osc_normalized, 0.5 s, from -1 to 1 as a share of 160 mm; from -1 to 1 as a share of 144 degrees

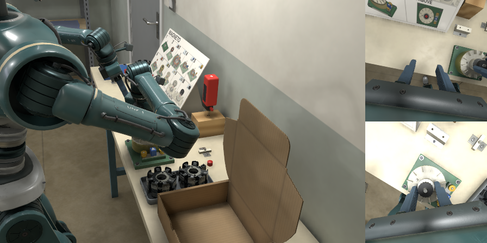R 405 -10 99, 19 11 -98, 50 -87 0, 39. L 416 177 152, 35 -9 -93, -26 -97 0, 47. Base. Camera -123 -945 720, 51 71 -49, 82 -57 3

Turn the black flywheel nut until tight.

[0.000, 0.007, -0.022, -0.036, 0.060, 0.000, 0.29, 0.000, 0.000, 0.000, 0.000, 0.000, 0.000, 0.14, 0.000, 0.000, 0.000]
